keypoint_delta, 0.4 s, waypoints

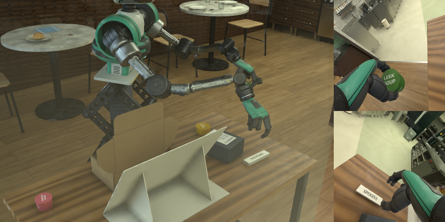R 367 745 1330, 0 100 0, 62 0 -78, 55, tips 15 12 125, 24 82 126, 6 81 125, -10 40 66, -21 39 59. L 393 727 1765, -1 100 1, -98 -1 17, 57, tips 15 -9 125, 24 -81 126, 6 -79 125, -10 -43 56, -22 -41 51. Base. Camera 888, 0 44 90, 100 0 0

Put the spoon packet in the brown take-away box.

R511612511505500496497499501t500500500i500500500m501500500r500500499l500500500 L499499500515500497486499502t500480498i500511499m500509499r500501500l500499500 B500500500
